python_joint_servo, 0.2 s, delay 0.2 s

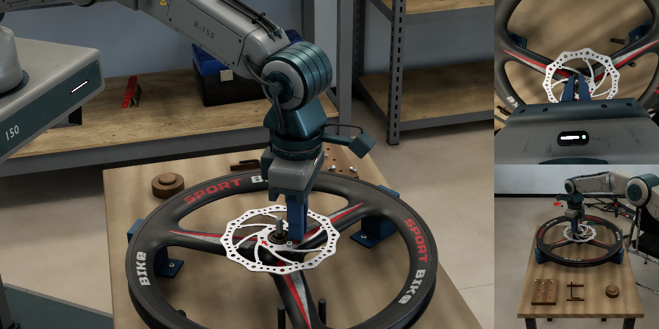R joints 16 66 5 45 -5 69 -19, 742 -167 108, -1 0 -100, 13 -99 0, 7. Torso joints 555. Camera 1099 -1018 745, -39 77 -50, 90 42 -5
arm.servo_j([0.271, 1.159, 0.091, 0.781, -0.095, 1.209, -0.332])
arm.gripper.move(0.007)
torso.move(0.555)

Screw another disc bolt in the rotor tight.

arm.servo_j([0.290, 1.158, 0.143, 0.786, -0.148, 1.207, -0.618])
arm.gripper.move(0.022)
